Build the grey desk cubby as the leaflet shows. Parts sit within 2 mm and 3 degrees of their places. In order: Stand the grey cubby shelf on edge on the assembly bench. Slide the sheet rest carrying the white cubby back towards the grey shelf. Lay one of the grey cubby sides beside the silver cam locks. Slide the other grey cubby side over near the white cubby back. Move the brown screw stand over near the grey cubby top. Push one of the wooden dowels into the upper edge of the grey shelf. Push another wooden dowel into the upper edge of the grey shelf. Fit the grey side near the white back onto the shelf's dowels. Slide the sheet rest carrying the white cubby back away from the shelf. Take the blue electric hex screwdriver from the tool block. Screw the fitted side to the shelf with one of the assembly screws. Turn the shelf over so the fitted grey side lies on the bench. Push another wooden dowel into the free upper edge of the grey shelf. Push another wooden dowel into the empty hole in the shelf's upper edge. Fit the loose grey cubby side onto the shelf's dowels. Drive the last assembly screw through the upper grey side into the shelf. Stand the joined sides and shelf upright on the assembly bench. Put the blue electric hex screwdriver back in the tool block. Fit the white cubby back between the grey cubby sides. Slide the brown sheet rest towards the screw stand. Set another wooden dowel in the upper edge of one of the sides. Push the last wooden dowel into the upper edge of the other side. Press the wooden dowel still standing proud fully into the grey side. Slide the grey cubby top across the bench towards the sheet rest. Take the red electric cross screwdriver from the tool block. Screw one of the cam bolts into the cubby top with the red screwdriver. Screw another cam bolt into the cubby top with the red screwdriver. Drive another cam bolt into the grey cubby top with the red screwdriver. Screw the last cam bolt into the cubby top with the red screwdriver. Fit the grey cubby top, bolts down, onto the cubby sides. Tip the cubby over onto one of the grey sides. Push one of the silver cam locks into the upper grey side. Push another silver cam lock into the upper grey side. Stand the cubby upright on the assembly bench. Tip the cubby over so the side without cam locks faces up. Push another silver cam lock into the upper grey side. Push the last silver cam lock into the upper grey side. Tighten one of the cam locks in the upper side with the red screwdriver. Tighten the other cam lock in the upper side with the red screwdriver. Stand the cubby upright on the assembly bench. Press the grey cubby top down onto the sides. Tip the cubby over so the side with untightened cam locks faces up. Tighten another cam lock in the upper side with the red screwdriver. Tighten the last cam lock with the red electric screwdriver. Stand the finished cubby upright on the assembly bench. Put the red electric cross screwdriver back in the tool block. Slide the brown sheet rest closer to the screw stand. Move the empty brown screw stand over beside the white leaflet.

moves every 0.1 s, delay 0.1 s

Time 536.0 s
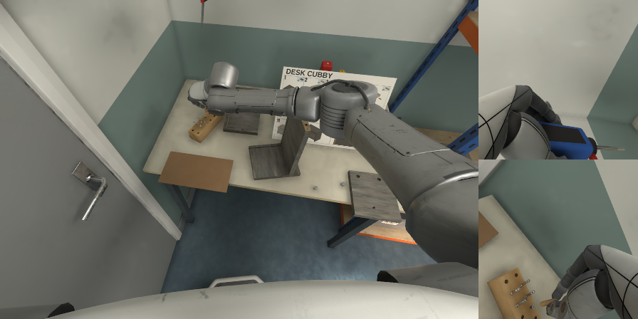C557 R468650408511591540403501525000t517544635i517564635m507547573r489545565e557582332 L479550418437575521488517402035t514476633i522425636m506425636r488429631e447503318 E495556

hold
hold
hold
hold
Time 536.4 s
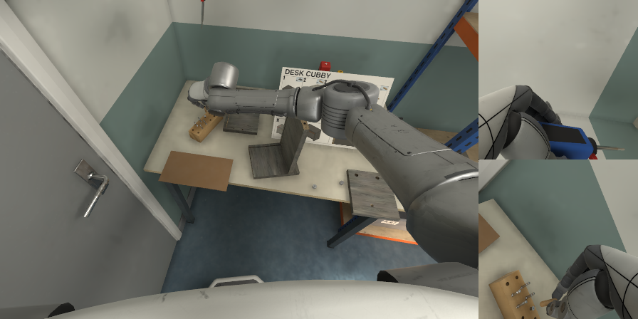C556 R467648410511591541403500525000t517544635i517564635m507547573r489545565e557583336 L479548418437575522488518402035t514476633i522425636m506425636r488429631e446502322 E495556

hold
R511491491501498501500
R522485484501496501500
R530482481501495502500
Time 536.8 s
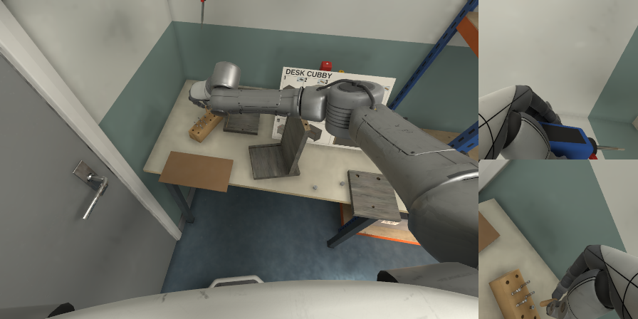C556 R470647407510590542403500523000t517544635i517564635m507547573r489545565e560582334 L479548418437575521488518402035t514476633i522425636m506425636r488429631e447502320 E495556

R531482481500495502500t500505498
R531483481500494502500t500506498i500494498
R530482481500494501500t501507498m500501499r500501499
R530482481500494501500t501507498i501492498m500501498r500501498
